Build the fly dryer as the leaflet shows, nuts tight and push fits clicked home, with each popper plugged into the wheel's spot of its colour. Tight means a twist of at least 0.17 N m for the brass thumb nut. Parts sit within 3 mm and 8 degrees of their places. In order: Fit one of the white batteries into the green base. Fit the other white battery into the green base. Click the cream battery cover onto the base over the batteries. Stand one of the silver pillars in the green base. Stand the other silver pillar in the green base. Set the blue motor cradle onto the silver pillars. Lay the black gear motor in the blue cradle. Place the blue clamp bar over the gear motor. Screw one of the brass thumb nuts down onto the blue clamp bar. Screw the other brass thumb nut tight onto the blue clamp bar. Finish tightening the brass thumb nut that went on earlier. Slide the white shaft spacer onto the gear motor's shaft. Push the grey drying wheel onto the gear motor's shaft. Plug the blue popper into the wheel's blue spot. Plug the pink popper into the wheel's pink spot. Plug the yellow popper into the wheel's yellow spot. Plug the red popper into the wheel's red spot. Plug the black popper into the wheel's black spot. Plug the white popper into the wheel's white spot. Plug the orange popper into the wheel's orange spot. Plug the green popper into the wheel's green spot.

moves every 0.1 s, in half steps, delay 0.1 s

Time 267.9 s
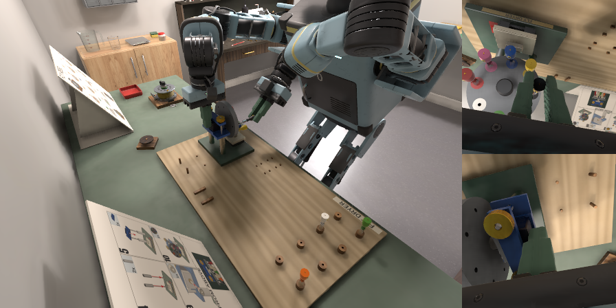C540 R480600402500600499417500444000e485544480 L514601414441571460556500417014e565526369

L491500492499500502500
L493500493
L493500496
L493500496
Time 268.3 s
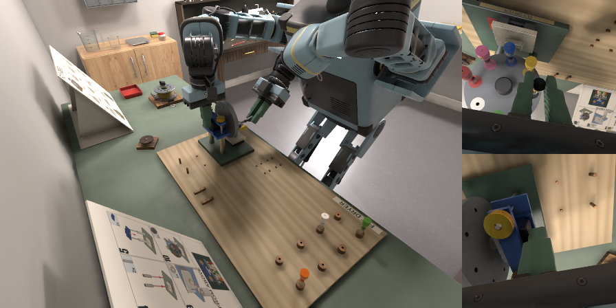C540 R480600402500600499417500444000e485544480 L512601412441570460556500417014e566526369

L493500496
L493500496
L493500496
hold
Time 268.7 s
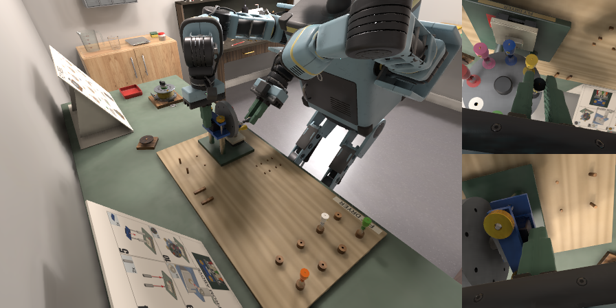C540 R480600402500600499417500444000e485544480 L511601411441570460556500417014e566526368

hold
hold
L497500498
R502500501 L492500495
R503500502 L490500494
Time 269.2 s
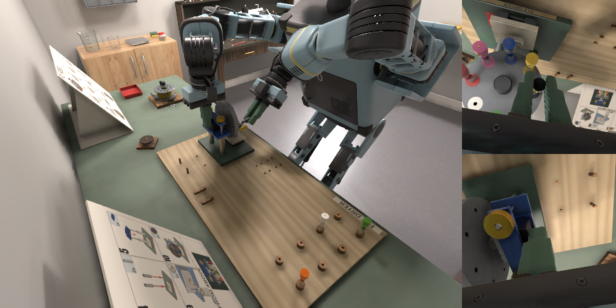C540 R480600402500600499417500444000e485544480 L510601411441570460556500417014e566527368

L488500492
R505500503 L488498492e503496499
R507500504 L486498489e503494499
hold
